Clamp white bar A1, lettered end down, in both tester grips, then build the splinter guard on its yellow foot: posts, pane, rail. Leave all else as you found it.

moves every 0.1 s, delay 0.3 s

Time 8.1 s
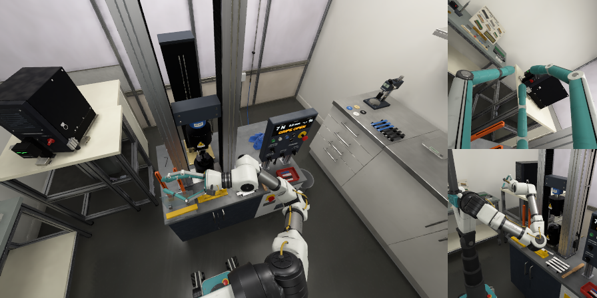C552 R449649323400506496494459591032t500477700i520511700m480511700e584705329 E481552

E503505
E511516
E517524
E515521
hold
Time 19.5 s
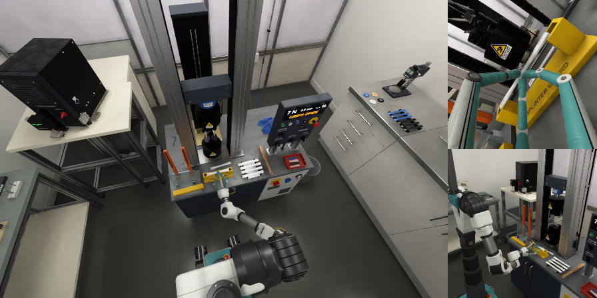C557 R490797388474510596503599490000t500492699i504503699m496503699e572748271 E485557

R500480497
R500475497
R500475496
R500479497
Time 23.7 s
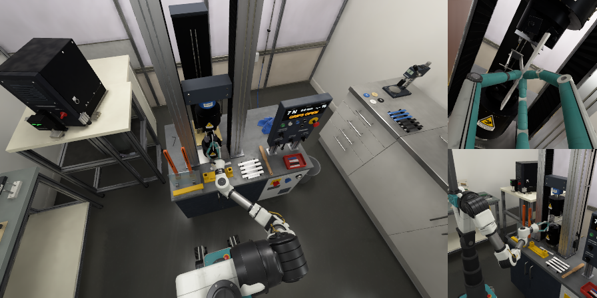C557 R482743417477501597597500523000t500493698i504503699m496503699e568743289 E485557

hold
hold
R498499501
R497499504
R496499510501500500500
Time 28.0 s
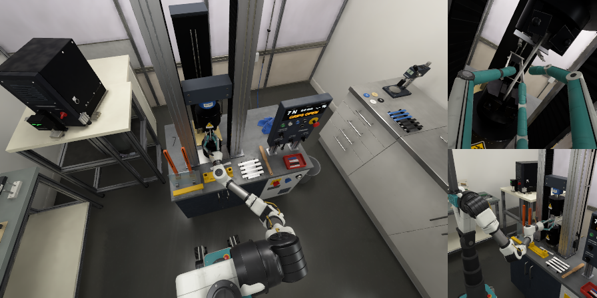C557 R480743425477501597597500523035t500476700i520512700m479512699e565741294 E485557

R506499473
R503499485
hold
hold
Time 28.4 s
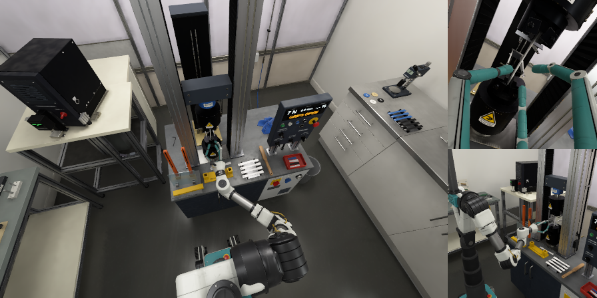C557 R484743410477501597597500523039t500474700i522513700m477513699e573743285 E485557

hold
hold
R506499495499500500500t500503499i496498499m503498499
R514500490497500501500t500507498i491495497m509495497e519496495
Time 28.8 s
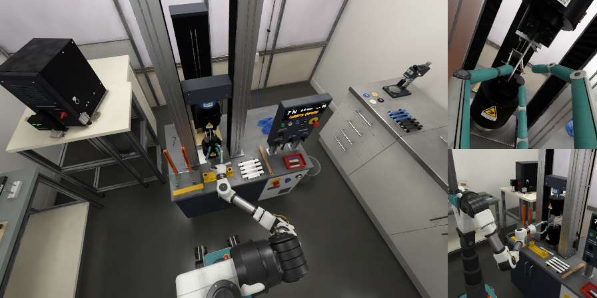C557 R485743407477500597597500523039t500474700i522513700m477513699e573744284 E485557

R530502482495499502500t500502500i497498500m502499500e538489491
R543503475493499504500t500498501i503501501m498501501e559477495
R553504471492499504500e574464499
R559506470491499504500e575458495
R562508478493499504500i501501500e568458489
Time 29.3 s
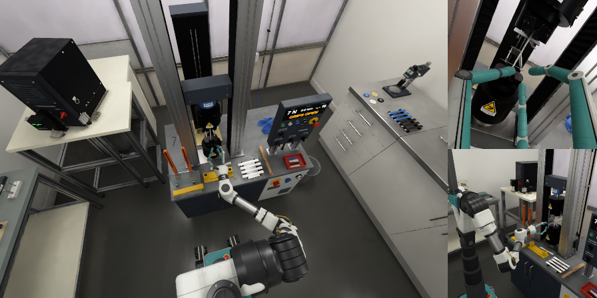C557 R491744404476504597597502524029t500478699i517510699m482510698e584741282 E485557

R564510487495500504500
R564512499498500505500
R565514509500500504500
R566516516501500504500e532469490
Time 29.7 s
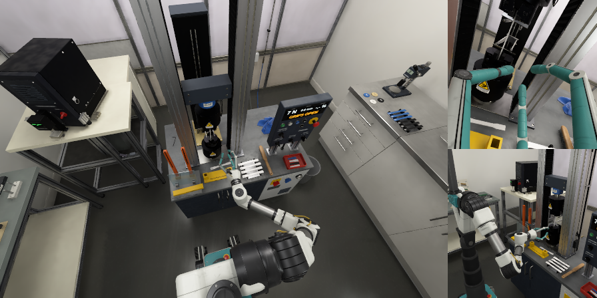C557 R510747396475511596597509525035t500476699i521512699m479512699e606727280 E485557

R567516518502501504500
R567516519502501504500
R567516518502501504500
R567516519502500504500
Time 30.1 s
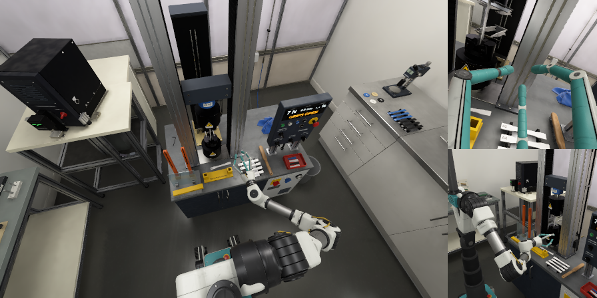C557 R531752399474510596596514524036t500476699i521512699m479512699e618717276 E485557

R567516519502500504500
R567515519502500504500
R567516519502500504500
R567515519502500504500
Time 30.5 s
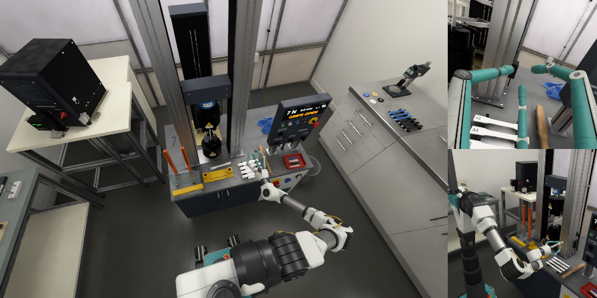C557 R553758406474507596595518524036t500476699i521512699m479512699e624708278 E485557

R567515518501501504500
R565514517501501504500
R560513516501501504500
R548511513
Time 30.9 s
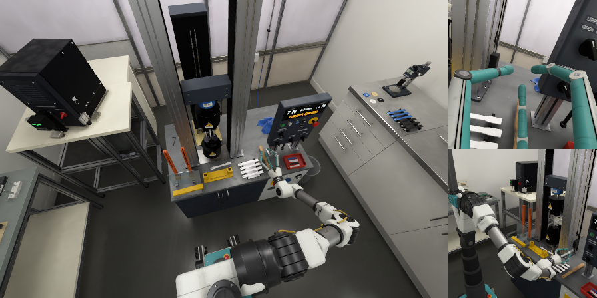C557 R575763413474503596594522525036t500476699i521512699m479512699e625702283 E485557

R534508509501500502500
R519503505
R509500501
R502498499500501500500
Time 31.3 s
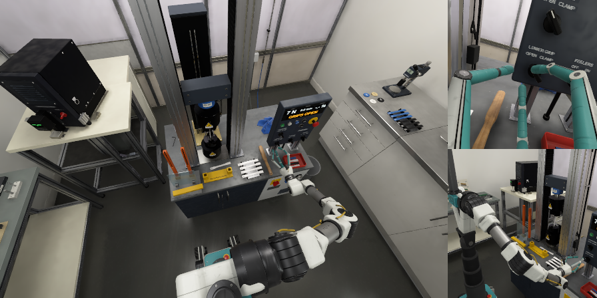C557 R594768419474500597593525525036t500476699i521512699m479512699e623702287 E485557

hold
hold
hold
R499498501
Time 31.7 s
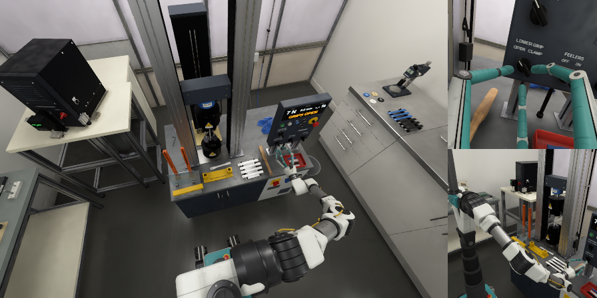C557 R598769420474500597593526525036t500476699i521512699m479512699e623703288 E485557

R498498505
R496498510
R494498515
R494498518
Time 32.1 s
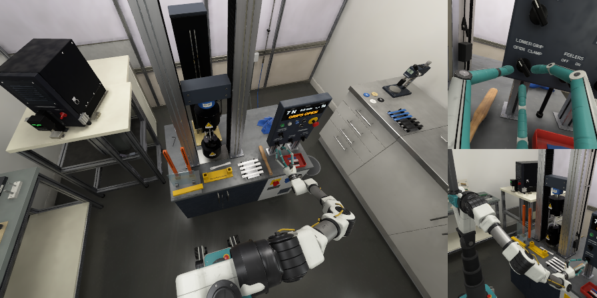C557 R598769421474500597593526525036t500476699i521512699m479512699e622703288 E485557

R494498519
R495498516
R496498511
R498498505
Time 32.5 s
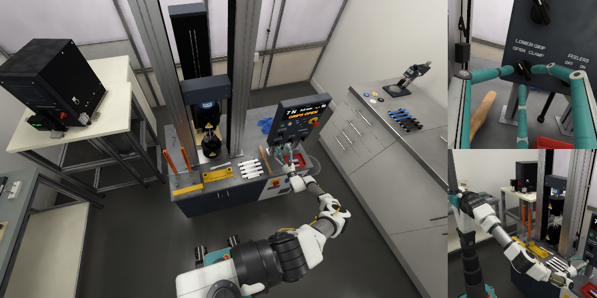C557 R596769426474500597593526525036t500476699i521512699m479512699e619705292 E485557

hold
hold
Rt500503500i498499500m502499500
Rt500508500i493496500m507496500
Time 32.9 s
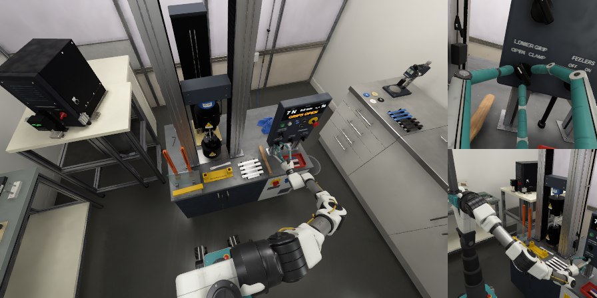C557 R595769429474500597593526525036t500476699i521512699m479512699e617706294 E485557

Rt500502499i497498499m503499499
Rt500507498i491495497m509495497
Rt500504500i497498500m502499500
Rt500502501
Rt500497501i502501501m497502501
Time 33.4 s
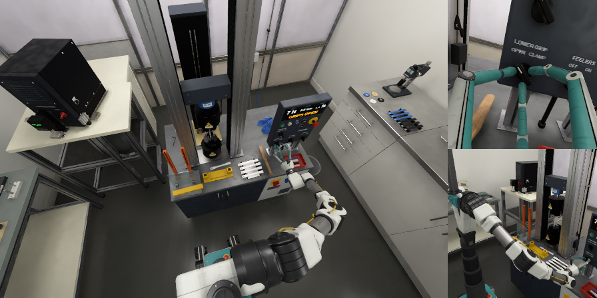C557 R595769429474500597593526525023t500481698i515509698m485509698e618706294 E485557

Rt500505498i493496498m507496498
Rt500511496i487492495m514492495
Rt500500501i502501501m499501501
Rt500498501i498499500m498503501
Rt500503499i491495497m504501499
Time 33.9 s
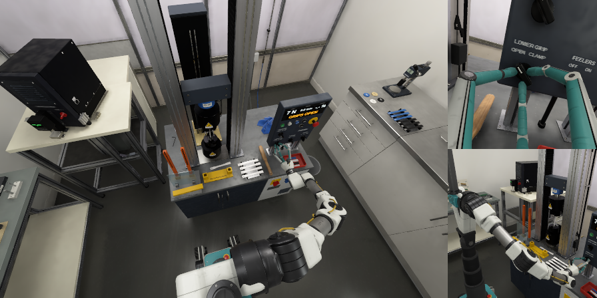C557 R595769429474500597593526525014t500486698i512507699m489506698e618706294 E485557

R499498499499500502500t500509496i485492494m513493495
R499498499497500510500t500508497
R499497498495500520500t500507498m510495497
R499497498491500535500i487493496
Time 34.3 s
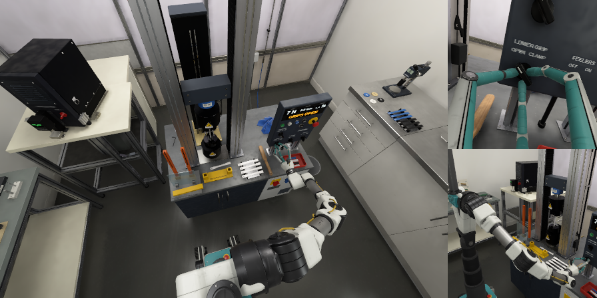C557 R595769429474500597593526525013t500487698i512507699m489506698e618706294 E485557

R498496498489500547500i487494496m506499498
R499495499486501556500t500505499i488495496m504500499
R500494499485501560500t500503500i489496497m501501500
R500495499485501562500t500502500i491497497m500502500
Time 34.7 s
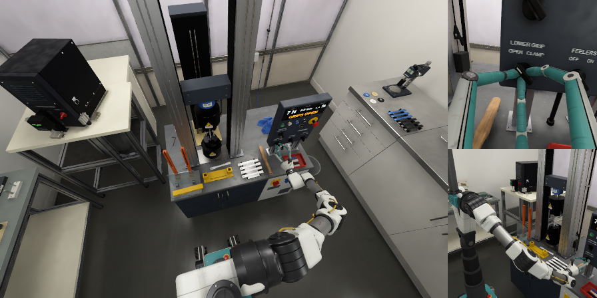C557 R595769429474501597584550522009t500488698i514506699m495501696e618705294 E485557

R501495499485500562500t500501500i493497498m500503501
R501496499486500559500t500499500i495498499m498503501
R502496500487500554500i496499499m497504501
R502497500489501544500t500498500i497499499m497504501
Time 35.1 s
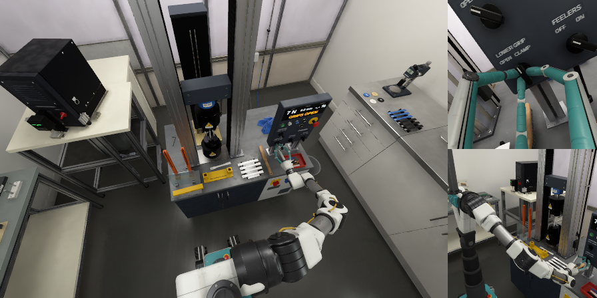C557 R595768429475500597533594508010t500488698i513507699m493502697e619703296 E485557

R502497500492501533500
R501497499495500520500t500501500i495497499m503500500
Rt500503499i495497498m504499499
R501498499t500501500i498499500m501499500
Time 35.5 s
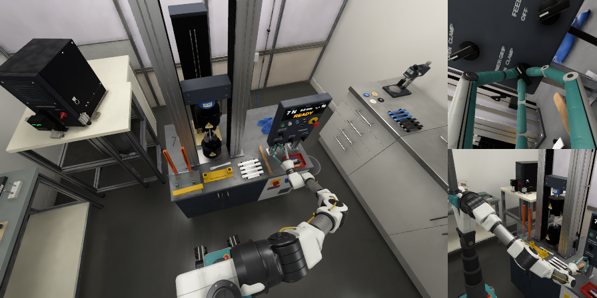C557 R595767429474500597476597494014t500486698i512508699m489504698e619702296 E485557

Rt500499500i500501500m498500500
Rt500498500i501501500m497501500
Rt500497500i501501499m496502500
Rt500496500i502502499m496502500
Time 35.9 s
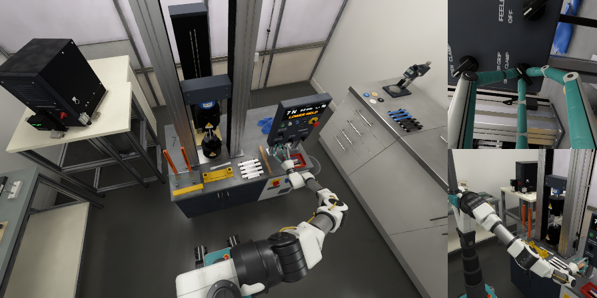C557 R595767429474500597463593490013t500487698i513507700m491504698e619702297 E485557

Rt500494500i503502500m496502500
hold
Rt500496500
Rt500498501
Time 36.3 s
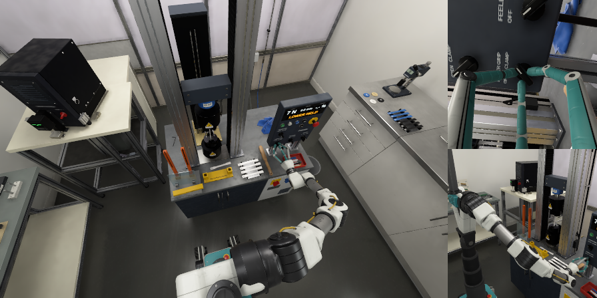C557 R595767429474500597463592490020t500484698i515509699m486506698e619702297 E485557

hold
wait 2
Rt500501500
hold
hold
